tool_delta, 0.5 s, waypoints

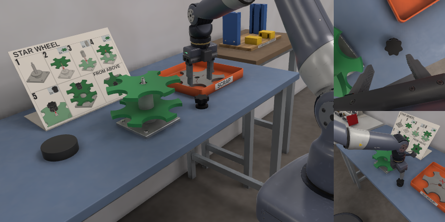R 82 399 1069, -5 100 6, 86 1 51, 72. Base. Camera 519, -4 43 90, 100 9 0

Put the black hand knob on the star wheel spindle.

R515516552498492502500 B500500500
